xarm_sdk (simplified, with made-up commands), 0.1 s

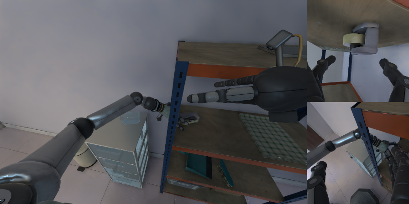R 394 -66 567, 42 76 -50, 76 -60 -27, 126, tips 0 -75 145, 23 74 147, 0 74 147, -23 74 147. L 663 -30 229, 32 -81 -50, 93 37 0, 90, tips 0 55 145, 23 -103 129, 0 -54 147, -23 -102 130. Camera 139 20 720, 77 19 -61, 24 -97 0
right.set_servo_cartesian([393.7, -66.1, 567.3, -151.4, -55.6, 27.5])
right.set_gripper_position(850)
right.move_thumb(0.0, -75.3, 145.1)
right.move_index(23.0, 73.6, 146.7)
right.move_middle(0.0, 73.6, 146.7)
right.move_ring(-23.0, 73.6, 146.7)
left.set_servo_cartesian([663.0, -30.4, 228.6, -180.0, 60.1, 111.4])
left.set_gripper_position(609)
left.move_thumb(0.0, 54.6, 145.1)
left.move_index(23.0, -103.1, 128.8)
left.move_middle(0.0, -53.5, 146.7)
left.move_ring(-23.0, -102.1, 129.7)

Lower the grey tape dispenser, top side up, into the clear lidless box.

right.set_servo_cartesian([394.0, -66.3, 567.2, -151.5, -55.6, 27.5])
left.set_servo_cartesian([666.2, -42.8, 216.6, -179.9, 60.3, 111.6])
left.set_gripper_position(569)
left.move_thumb(0.0, 53.6, 145.1)
left.move_index(23.0, -102.1, 128.7)
left.move_middle(0.0, -52.5, 146.7)
left.move_ring(-23.0, -103.1, 128.7)
